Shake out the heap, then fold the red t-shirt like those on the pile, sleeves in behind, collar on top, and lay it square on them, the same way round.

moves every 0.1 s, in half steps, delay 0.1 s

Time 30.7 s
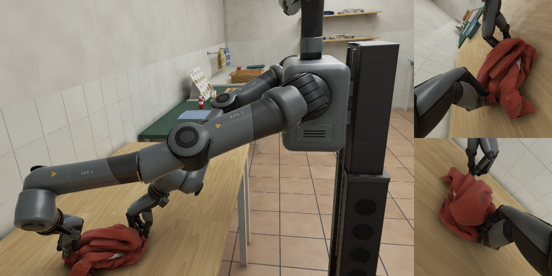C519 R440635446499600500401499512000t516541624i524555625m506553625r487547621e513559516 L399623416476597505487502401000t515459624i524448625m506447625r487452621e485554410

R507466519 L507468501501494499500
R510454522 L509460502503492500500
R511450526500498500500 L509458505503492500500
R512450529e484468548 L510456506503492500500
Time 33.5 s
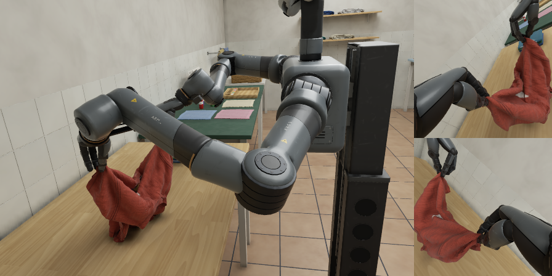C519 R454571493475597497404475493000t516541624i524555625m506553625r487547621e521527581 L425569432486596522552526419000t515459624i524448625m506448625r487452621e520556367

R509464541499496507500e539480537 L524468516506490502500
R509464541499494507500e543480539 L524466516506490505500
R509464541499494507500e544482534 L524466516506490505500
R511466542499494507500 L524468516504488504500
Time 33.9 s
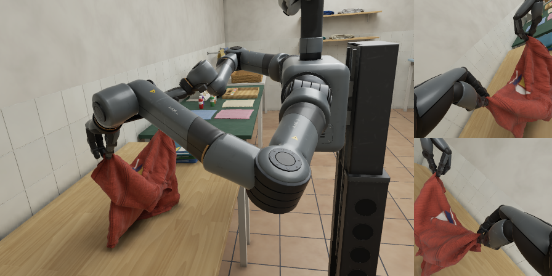C519 R456563502470595496405470489000t516541624i524555625m506553625r487547621e530523590 L430562435481595525558531425000t515459624i524448625m506448625r487452621e525554364

R511464542499494507500 L522468517504488504500
R510464543499494507500 L524468518506490505500
R511464542499494507500 L525468517506490505500
R511466542499494507500 L524468516506490505500
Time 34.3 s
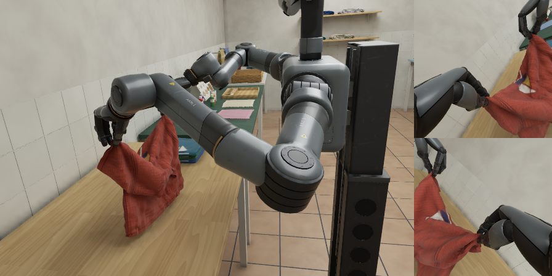C519 R458555511465593494408464485000t516541624i524555625m506553625r487547621e541520597 L435555439475593527562536431000t515459624i524448625m506448625r487452621e529553362

R509470541499496507500 L522470517504490504500
R509472538499496507500 L521474516504490504500
R507478531500496506500 L516480512504492501500
R504484522499496504500 L510484509504496501500
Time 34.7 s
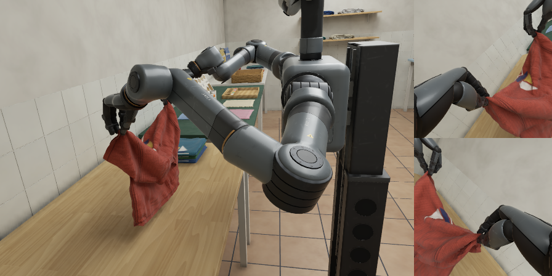C519 R460548520460591492411459482000t516541624i524555625m506553625r487547621e553518602 L440549443470591528566541437000t515459624i524448625m506448625r487452621e532552361

R501492511 L504492504501498501500
hold
hold
hold
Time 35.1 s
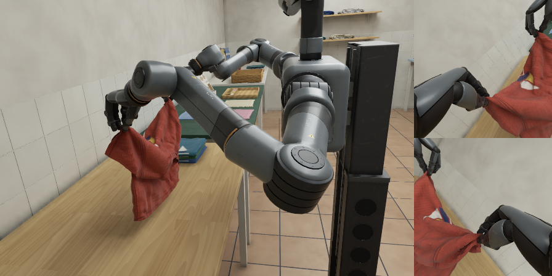C519 R461547522459591491411458481000t516541624i524555625m506553625r487547621e558517603 L441547444470591529567542439000t515459624i524448625m506448625r487452621e532552360

hold
hold
hold
hold
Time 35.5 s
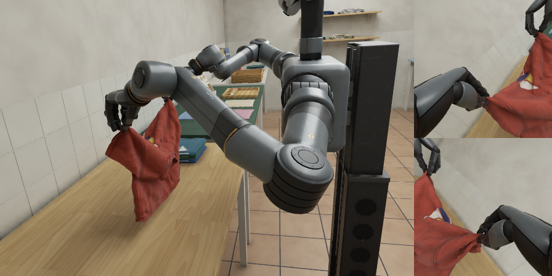C519 R461547522459591491411458481000t516541624i524555625m506553625r487547621e558517603 L441547444470591529567542439000t515459624i524448625m506448625r487452621e532552360

hold
hold
hold
hold
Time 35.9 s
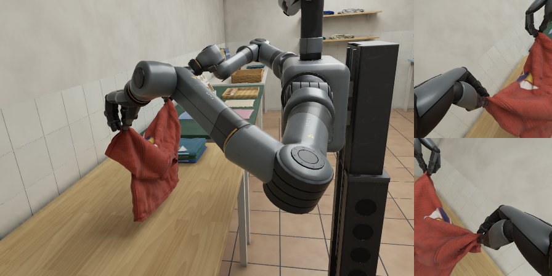C519 R461547522459591491411458481000t516541624i524555625m506553625r487547621e558517603 L441547444470591529567542439000t515459624i524448625m506448625r487452621e532552360

hold
hold
hold
hold
hold
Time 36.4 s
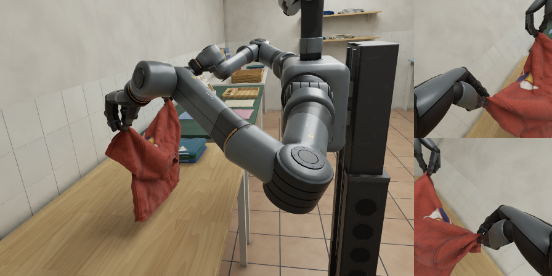C519 R461547522459591491411458481000t516541624i524555625m506553625r487547621e558517603 L441547444470591529567542439000t515459624i524448625m506448625r487452621e532552360

hold
hold
R496488507500498503500 L496488499501500501500
R492476515499498504500 L491476498504500504500
R489464522499496507500 L487464496505500507500e490486502
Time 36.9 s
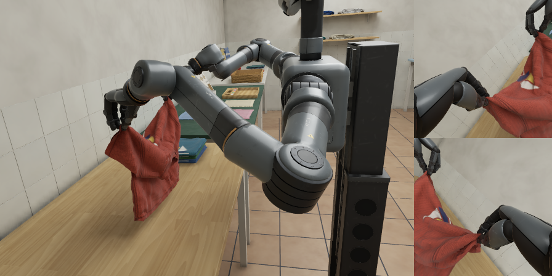C519 R460545523458590491412457480000t516541624i524555625m506553625r487547621e558517604 L440546443469590530567543439000t515459624i524448625m506448625r487452621e532552361

R486456525498496509500 L484456497505500507500
R483454528496496510500 L481452497506500508500
R482452529496496510500e526484501 L481452497507500507500
R482454529498494509500 L480454495507498507500
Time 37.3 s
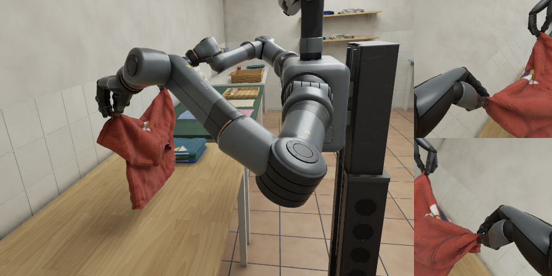C519 R457536528453587487416451478000t516541624i524555625m506553625r487547621e563515604 L436536443464587533564549441000t515459624i524448625m506448625r487452621e529550361

R485452529498496509500 L480454495506498508500
R486458528498496509500 L483458498506500508500
R486460525498496509500 L484460497506500505500
R488468519499496507500 L489468498504500504500
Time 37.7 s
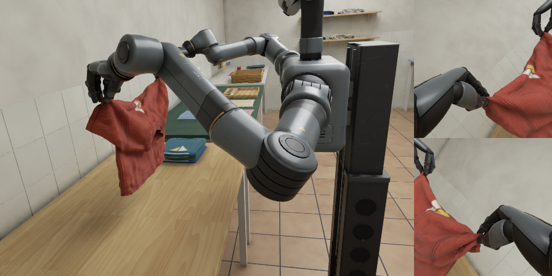C519 R453526534448584484420445476000t516541624i524555625m506553625r487547621e567512604 L432527442460584537562555443000t515459624i524448625m506448625r487452621e526547362

R491476513498498506500 L491476498503500505500
R496486507 L496488499
hold
hold
